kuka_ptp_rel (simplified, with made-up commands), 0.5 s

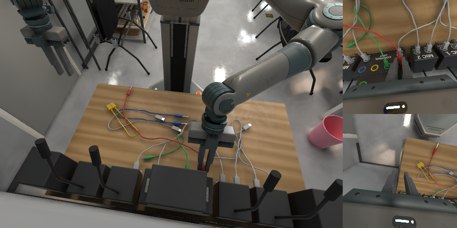R joints 106 74 -106 126 -95 81 -128, 496 -402 205, 17 0 -99, 0 100 0, 30. L joints 89 30 -104 88 64 -63 67, 773 167 109, 45 0 -89, 1 100 0, 14. Torso joints 749. Base. Camera 934 80 693, -52 -7 -85, -13 99 0

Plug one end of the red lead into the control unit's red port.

R: PTP_REL {A1 0.05, A2 0.07, A3 0.03, A4 0.13, A5 0.00, A6 0.05, A7 0.06}
L: PTP_REL {A1 -0.08, A2 0.39, A3 0.42, A4 0.84, A5 0.63, A6 -0.82, A7 -0.13}
L: GRIP(0.0)
